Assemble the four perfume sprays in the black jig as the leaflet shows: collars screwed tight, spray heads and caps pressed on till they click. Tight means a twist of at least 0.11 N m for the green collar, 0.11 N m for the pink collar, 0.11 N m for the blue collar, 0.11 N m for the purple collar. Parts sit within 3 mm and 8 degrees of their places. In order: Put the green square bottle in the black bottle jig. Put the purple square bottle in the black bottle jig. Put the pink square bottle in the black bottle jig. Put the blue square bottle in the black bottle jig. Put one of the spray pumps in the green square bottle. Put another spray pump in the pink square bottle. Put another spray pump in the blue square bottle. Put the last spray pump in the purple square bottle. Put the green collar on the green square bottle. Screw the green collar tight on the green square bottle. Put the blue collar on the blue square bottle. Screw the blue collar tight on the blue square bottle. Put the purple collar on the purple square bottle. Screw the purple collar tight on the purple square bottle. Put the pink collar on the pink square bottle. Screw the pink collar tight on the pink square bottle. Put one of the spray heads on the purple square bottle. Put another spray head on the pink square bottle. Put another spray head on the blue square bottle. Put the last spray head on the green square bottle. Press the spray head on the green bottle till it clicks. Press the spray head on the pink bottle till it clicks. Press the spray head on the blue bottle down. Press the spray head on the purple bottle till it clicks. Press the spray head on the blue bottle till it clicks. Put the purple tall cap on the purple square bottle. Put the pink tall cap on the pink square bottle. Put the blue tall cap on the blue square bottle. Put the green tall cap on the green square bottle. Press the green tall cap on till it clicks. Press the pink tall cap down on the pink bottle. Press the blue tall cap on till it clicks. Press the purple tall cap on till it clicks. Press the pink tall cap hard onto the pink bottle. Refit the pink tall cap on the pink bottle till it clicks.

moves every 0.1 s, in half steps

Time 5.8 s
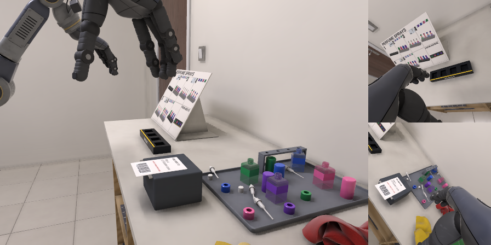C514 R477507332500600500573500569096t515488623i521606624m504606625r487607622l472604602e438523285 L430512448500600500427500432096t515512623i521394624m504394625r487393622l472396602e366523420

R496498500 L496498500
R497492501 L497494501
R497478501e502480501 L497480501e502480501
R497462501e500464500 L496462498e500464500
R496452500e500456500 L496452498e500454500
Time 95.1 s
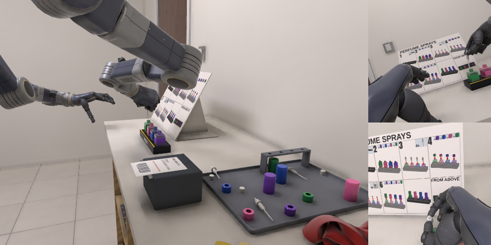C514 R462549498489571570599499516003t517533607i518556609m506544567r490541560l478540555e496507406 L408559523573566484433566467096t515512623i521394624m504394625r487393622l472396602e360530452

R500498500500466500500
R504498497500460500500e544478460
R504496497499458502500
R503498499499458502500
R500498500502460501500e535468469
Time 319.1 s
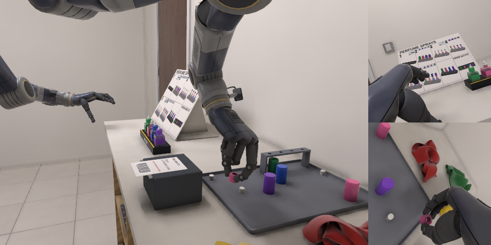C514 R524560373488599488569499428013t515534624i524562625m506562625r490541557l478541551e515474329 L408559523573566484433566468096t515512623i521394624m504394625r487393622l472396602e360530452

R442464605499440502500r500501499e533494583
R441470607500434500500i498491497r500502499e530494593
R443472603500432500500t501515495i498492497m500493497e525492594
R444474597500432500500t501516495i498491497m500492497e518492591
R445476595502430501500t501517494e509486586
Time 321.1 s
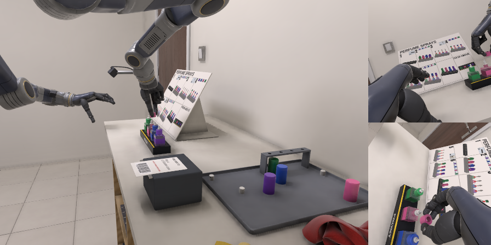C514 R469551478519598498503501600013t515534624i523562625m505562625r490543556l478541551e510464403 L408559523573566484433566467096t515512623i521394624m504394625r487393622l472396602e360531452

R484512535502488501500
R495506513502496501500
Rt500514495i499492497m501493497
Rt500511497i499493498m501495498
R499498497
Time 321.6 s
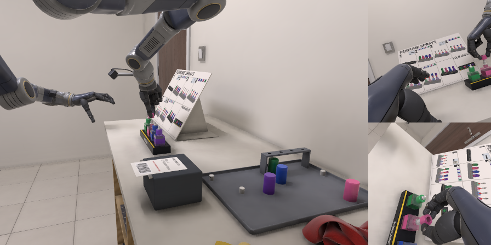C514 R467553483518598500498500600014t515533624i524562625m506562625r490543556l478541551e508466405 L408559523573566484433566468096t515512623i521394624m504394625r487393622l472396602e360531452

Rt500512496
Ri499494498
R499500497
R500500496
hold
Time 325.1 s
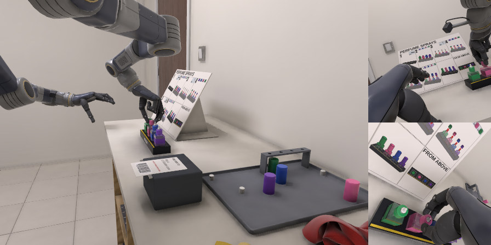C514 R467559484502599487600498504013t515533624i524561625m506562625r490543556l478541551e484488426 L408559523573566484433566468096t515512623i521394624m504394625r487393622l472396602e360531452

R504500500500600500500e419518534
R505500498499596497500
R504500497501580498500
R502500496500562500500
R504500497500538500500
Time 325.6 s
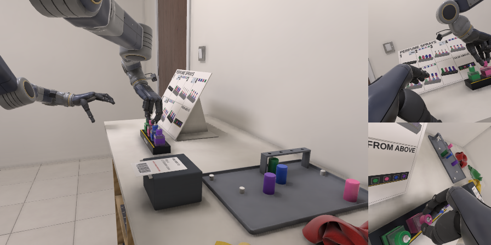C514 R467559484494599488578498438013t515533624i524562625m506562625r490543556l478541551e464491433 L407559523573566484433566467096t515512623i521394624m504394625r487393622l472396602e360531452

hold
Rt502516495i499492497m500492497
Rt503518494i498490497
Rt502517494i498491497
Rt501508498i499496499m500496499
Rt500499500i500501500m499500500
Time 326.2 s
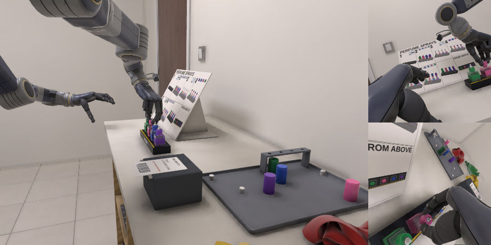C514 R467559484493599489574497433014t515533624i523562625m506562625r490543556l478541551e461491433 L408559523573566484433566468096t515512623i521394624m504394625r487393622l472396602e360531452

Rt500498500i500502500m500502500
Rt500498500i500503500m500503500
Rt500497500i500504500m500504500
R501498494t500497500m500504500
Rm500502500
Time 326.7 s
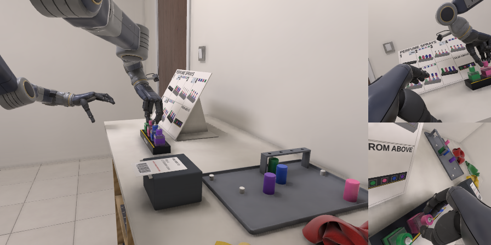C514 R467560484493599489575497433024t515528624i524567625m506567625r490543556l478541551e461491433 L408559524573566484433566467096t515512623i521394624m504394625r487393622l472396602e360531452

hold
Rt500498500r500499502l500499501
Ri500501500r500500504l501497503
R500498496502484501500m500501500r500499504l500498505
R498498495503460499500t500499500r500497504
R498500495505440498500r500498504l500500502e563496483
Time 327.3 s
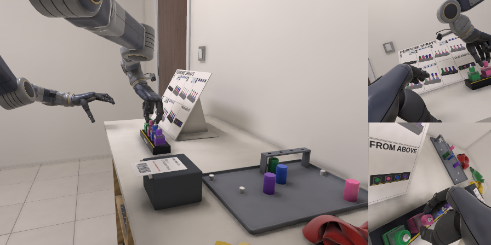C514 R467559484495599489583498445027t515526624i524568625m506568625r490541561l478539555e467491432 L407559524573566484433566467096t515512623i521394624m504394625r487393622l472396602e360531452

R498500495504426500500r500499505l501500502
R498498495504416500500e574482471
R497498494506404501500l501500502
R497498494508394502500r500500501l500500502e588474454
R497500492509388505500
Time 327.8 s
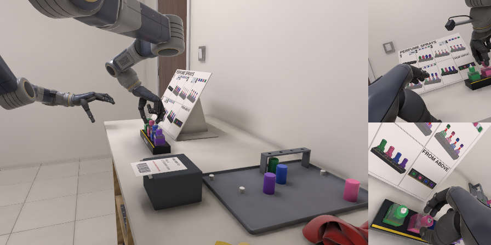C514 R467560484503600493599499515027t515526624i524568625m506568625r490540565l479539558e489486423 L407559523573566484433566467096t515512623i521394624m504394625r487393622l472396602e360531452

R497500492506388505500e591468430
R499498493505388507500e583466424
R501498494504388509500e573464421
R500498496502396505500
R499498497501402503500e535454455
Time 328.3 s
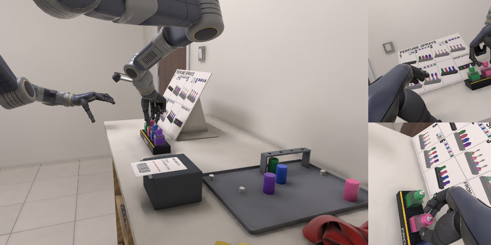C514 R467560482501600499528500596027t515526624i524568625m506568625r490540566l478539559e509477404 L408559523573566484433566468096t515512623i521394624m504394625r487393622l472396602e360530452

R500498500501420503500
R502496501501444503500
R500496500501458503500
R500496500502460501500
R502496501502462501500
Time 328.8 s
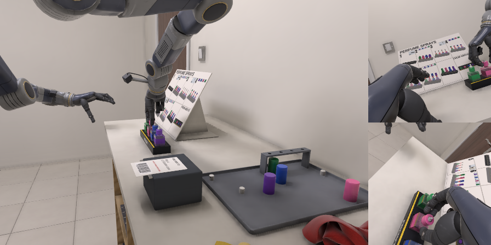C514 R467560482500600500473501596027t515526624i524568625m506568625r490540566l478539559e511467401 L408559523573566484433566468096t515512623i521394624m504394625r487393622l472396602e360531452

R502498501500460500500e515556476
R500500500500454500500e518602462
R499500497500446500500e504614471
R499498497502442501500e488608485
R500496500503436499500e473592504
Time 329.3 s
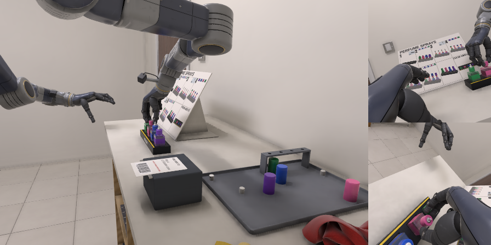C514 R468560483500600500434500575027t515526624i524568625m506568625r490540566l478539559e513490394 L408559523573566484433566467096t515512623i521394624m504394625r487393622l472396602e360530452

R501500498501420498500e454578537
R501502498499404497500
R499502497500412500500
R498496499500432500500t500502500i500498500m500497500
R499496497500462500500t500504500i500496500m500496500
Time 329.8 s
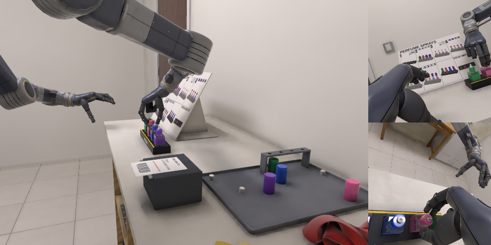C514 R468560483499600500401499511026t515526624i524568625m506568625r490540566l478539559e500498408 L408559524573566484433566467096t515512623i521394624m504394625r487393622l472396602e360531452

R499498497m500496500
R501500498501498498500t500504500i500496500m500496500
R501498498t500503500i500496500m500496500
Rt500501500i500499500m500499500
Rt502513496i499495498m500495497r500500499
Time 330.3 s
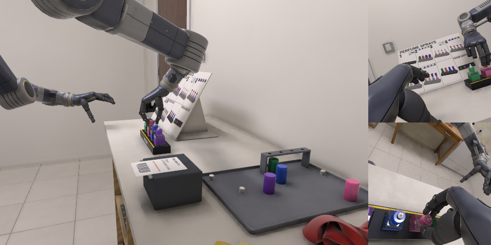C514 R468560483500600500400500504017t515530624i524562625m506562625r490540566l478539559e499498410 L408559523573566484433566468096t515512623i521394624m504394625r487393622l472396602e360531452

Rt503527489i498488495m500488494r500500497l501501498
Rt504534484i498484493m499485492
Rt504531485i498484494m499485493r500500497l501501497
R500498496500504500500t504531486i497484494m499484493r500500497
R499498497500522500500t504529487r500500497l500500498
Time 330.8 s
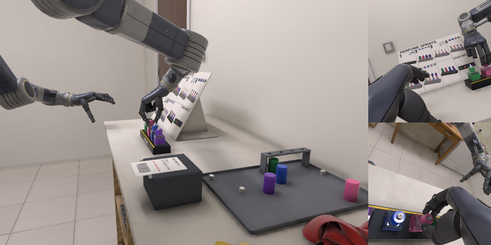C514 R468560483500600500400500506012t515534623i524562624m505562624r490540562l479540556e499498410 L408559523573566484433566468096t515512623i521394624m504394625r487393622l472396602e360531452

R499500497500544500500t503527489i497485495m500485494r500500497l500500498e528508460
R498500495500570500500t503524490i498487496m500487495r500500497l500500498
R498500495500590500500t503521492i498489496m500489495l500501498
R497498496500592500500t503518493i498492497m500491496r500501498l500501498e536502435
R496498498502580501500t502515495i498493498m500493497r500501498l500501498
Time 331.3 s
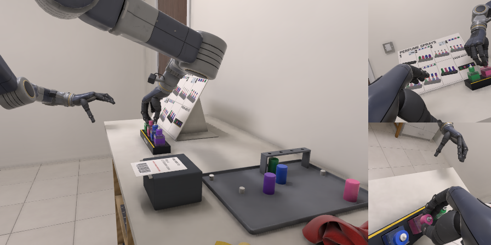C514 R468560483500600500424501565013t514533623i524561625m506561625r490540558l478541553e509500394 L408559523573566484433566468096t515512623i521394624m504394625r487393622l472396602e360530452

R496500498502572501500t502514496
R496500498500570500500r499501499e511492483
R497500496498570499500t503516495
R497500496500568500500r500502499
R498500499500572500500
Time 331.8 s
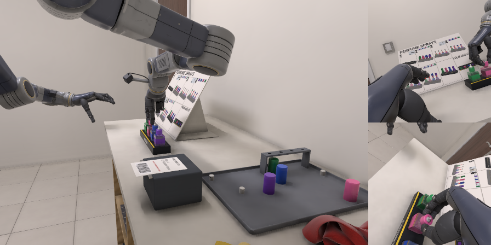C514 R467560483500600500480500598014t514533624i523561625m506561625r490542556l478541551e512499389 L408559523573566484433566468096t515512623i521394624m504394625r487393622l472396602e360530452

R498500499500582500500
R498500499500592500500e462540539
R498500499498602499500
R497500501498610499500e436530575
R500502500498614499500
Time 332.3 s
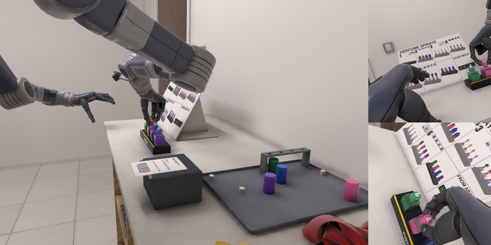C514 R467560483499600501562500578014t515533624i523561625m506561625r490543556l478541551e501509400 L408559523573566484433566468096t515512623i521394624m504394625r487393622l472396602e360531452

R500502500498614499500e416512582
R499500497498614499500
R500502496498612499500e411496575
R498502495496596500500
R498502495496572500500
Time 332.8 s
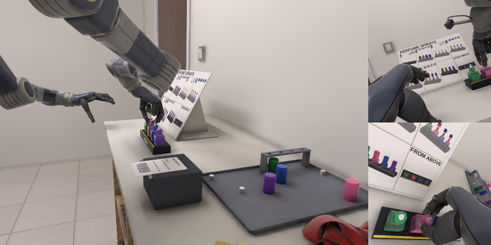C514 R467560484500600501599500490014t515533624i523561625m506561625r490543556l478541551e479510418 L408559523573566484433566467096t515512623i521394624m504394625r487393622l472396602e360530452

R498502495497540501500
R498500495499514502500
Rt503517494i499492497m500492497
hold
hold
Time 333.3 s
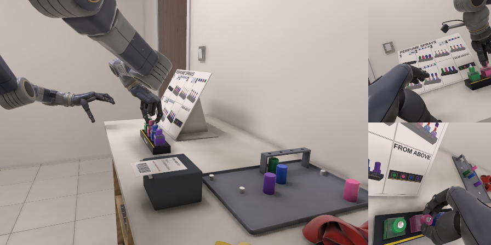C514 R467560483500600500596500472013t515533624i524561625m507561625r490543556l478541551e475509421 L408559523573566484433566468096t515512623i521394624m504394625r487393622l472396602e360530452

Rt503518493
Rt501511497i499495499m499495498
Rt500502500i500499500m500499500
Rt500498500i500501500m500501500
Rt500498500i500502500m500503500
Rt500497500i500504500m500504500
Rt500496500i500504500m500504500
Ri500502500
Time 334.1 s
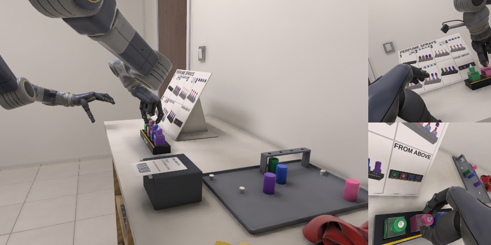C514 R467560483500600500596500472023t514528624i524566625m506567625r490543556l478541551e475509421 L408559523573566484433566467096t515512623i521394624m504394625r487393622l472396602e360530452

hold
Rr500499501l500499501
Rt501499500i500501500m500501500r500499502l500499504
R502498496500492500500r500498506l500499503
R502498496500470500500i500502500r500499504l501499506
R502500496500444500500r500497504e542506472
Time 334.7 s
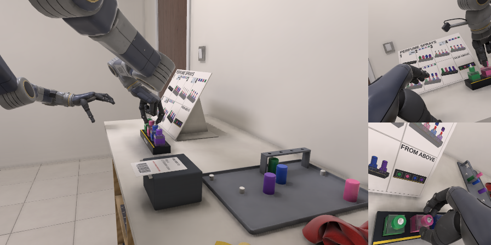C514 R467560484500600500599500488027t515526624i524568625m506568625r490541561l479540557e477510419 L407559524573566484433566467096t515512623i521394624m504394625r487393622l472396602e360530452

R500500496500416500500r500498503l501499504
R500498496500396500500r500499503e579502440
R500498496502388501500
R500498496502388501500e583488424
R498498495500388500500t500499500r500501501
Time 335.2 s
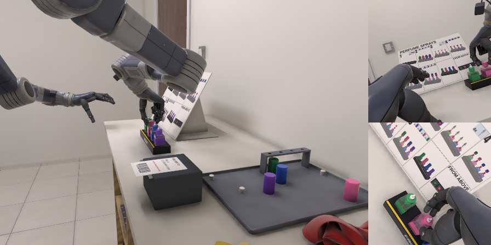C514 R467560483500600500565500576027t515526624i524568625m506568625r491539565l479539559e498510403 L408559523573566484433566468096t515512623i521394624m504394625r487393622l472396602e360530452

R500498496500390500500e565472428
R501498498502398501500r500501501
R503496499501406503500e544456460
R503498499501416503500
R503496499501428503500
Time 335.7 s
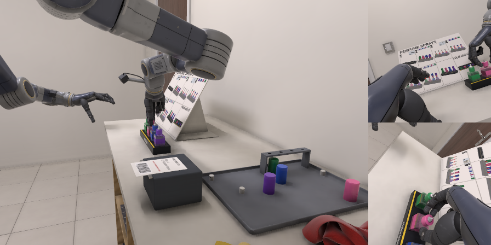C514 R467560482501600499482501598028t515525624i524568625m506568625r491540566l479539559e511500389 L408559523573566484433566468096t515512623i521394624m504394625r487393622l472396602e360530452

R503498499502432501500e511468506
R504496502502434501500
R504496502502434501500
R502498501499434502500
R500498500500430500500e475514539
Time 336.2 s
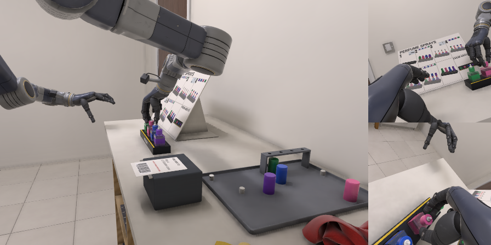C514 R468560483500600499428500569028t515525624i524568625m506568625r491540566l479539559e511498392 L408559523573566484433566468096t515512623i521394624m504394625r487393622l472396602e360531452

R500498500500418500500
R500500500500408500500
R498500499500418500500e453486577
R498498499502436501500t500502500i500497500m500497500
R501498498500462500500t500504500i500496500m500496500
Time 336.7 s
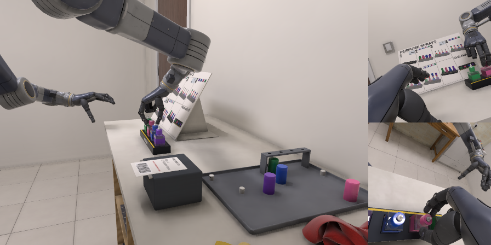C514 R468560483499600500400499507025t515526624i524567625m506566625r491540566l479539559e501497408 L408559524573566484433566467096t515512623i521394624m504394625r487393622l472396602e360530452

Ri500496500m500496500
Rt500503500i500496500m500496500
Rt500503500i500496500m500496500
Rt500503500
Rt500499500i499500500m500501500
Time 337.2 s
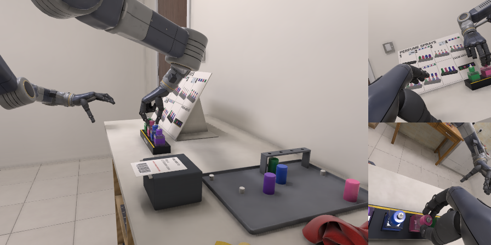C514 R468560483500600500400500505017t515530624i524562625m506562625r491540566l479539559e499497410 L408559523573566484433566468096t515512623i521394624m504394625r487393622l472396602e360530452

Rt501513496i498494498m500494497r499500499l500500499
R499500497501502498500t503527489i498487495m499487494r499500497l500500498
R499498497501522498500t504532486i498484494m499485493l501500497
R500498496502546501500t502522492i498488496m499489495r500500497e532508460
R500498496502570501500r500500497l501501497
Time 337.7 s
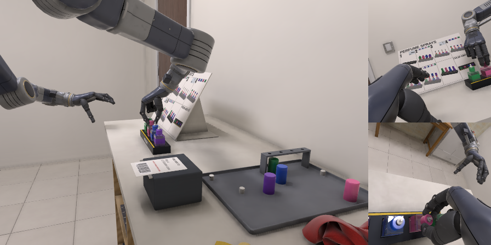C514 R468560483500600500404500528013t515533623i524560625m505561624r490540562l479539556e503498405 L408559524573566484433566467096t515512623i521394624m504394625r487393622l472396602e360530452

R498498495500588500500t502522491m500488494
R497498496500588500500t503523491i498488496r500500497l500500498e537498438
R497498496502578501500i498489496m500488495r500501497l500500498
R496498498502572501500t502521492i498490496m500489495l500500498
R496500498500570500500t502519494i498491497m500490496r500501498l500501498
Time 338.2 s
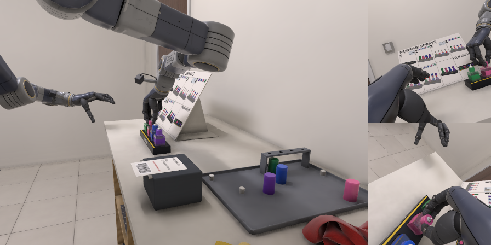C514 R468560483500600500449500586013t515533623i524560625m506561625r490541558l479540553e512496391 L408559523573566484433566468096t515512623i521394624m504394625r487393622l472396602e360530452

R497500496500568500500t502518494i498492497r500501498e505490496
R497498496499566502500t502517494l500501499
R496500498499566502500t502516494i498493497m500491496r500501499l500501499
R498500499500574500500t503516495r500502499
R498500499500586500500e468542531
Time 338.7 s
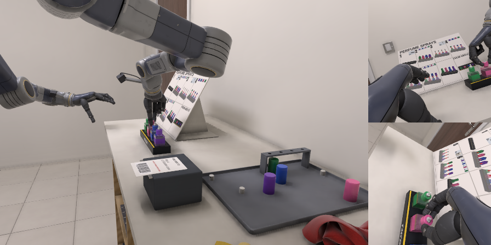C514 R467560483500600500512500599014t514532623i524560624m507561625r490543556l478541551e511499391 L408559523573566484433566468096t515512623i521394624m504394625r487393622l472396602e360530452

R498500499498596499500t504520493i498491497m499489495
R497500501498604499500t504521492e441534569
R499500502498610499500
R500500500498614499500t503521492i498490497e419518584
R499500497498616499500t503521492i498489496m499488495
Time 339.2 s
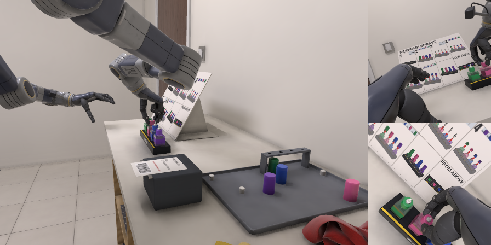C514 R467560484499600501590500544013t515533623i523561625m506561624r490543556l478541551e495508407 L408559523573566484433566468096t515512623i521394624m504394625r487393622l472396602e360530452

R499500497498614499500
R498502495496602498500e415496564
R498502495496582500500
R498500495497554501500
R498500495500524500500
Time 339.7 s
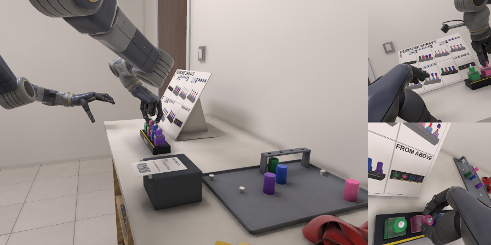C514 R467560484500600500596500473013t515533623i523560625m505561625r490543556l478541551e477508421 L408559523573566484433566467096t515512623i521394624m504394625r487393622l472396602e360530452

R500500496500506500500t502514496i499493498m501492497
R500500496t501512496i499494498
Rm501493497
Ri499494498
hold
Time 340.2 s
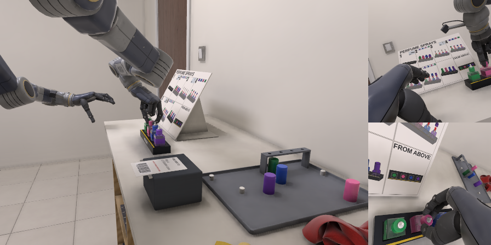C514 R467560483500600500596500472014t515532623i524561625m506561625r490543556l478541551e476508421 L408559523573566484433566467096t515512623i521394624m504394625r487393622l472396602e360530452

Rt501515496i499493498m500492497
Rt501515495
Rt502516495i498492498
Rt501515495
Rt501514495i498493497
Rt501511496i499494498m499493497
Rt500504499i500498499m500497499
Rt500499500i500501500m500501500
Rt500498500i500502500m501502500
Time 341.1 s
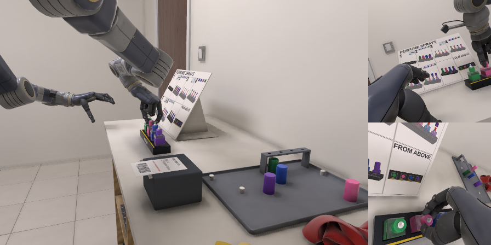C514 R467560483500600500596500472016t515531624i524562625m506563625r490543556l478541551e476508421 L408559523573566484433566468096t515512623i521394624m504394625r487393622l472396602e360530452

Rt500497500i500503500m500503500
Rt500496500i500504500m500504500
R502500496t500498500m500504500
Rm500502500
R502498496500498500500t500499500i500502500m500501500r500499502l500499502
